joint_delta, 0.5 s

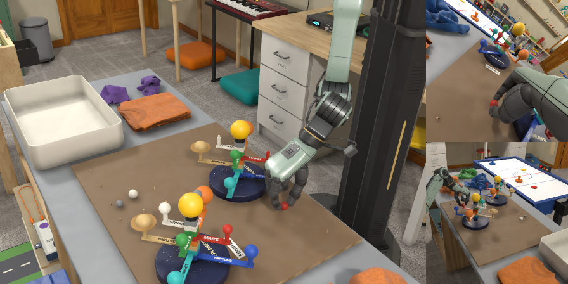R joints -65 11 106 -28 -91 45, 381 444 821, 0 0 -100, 97 23 0, 6, tips 19 38 148, 21 73 150, 8 53 80, -13 49 71. Torso joints 609. Base. Camera 691 1274 1543, -13 -84 -53, -99 16 0

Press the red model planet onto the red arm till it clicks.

R510496527522499450494t501509498i501492498m500500497r500501497 B500500500
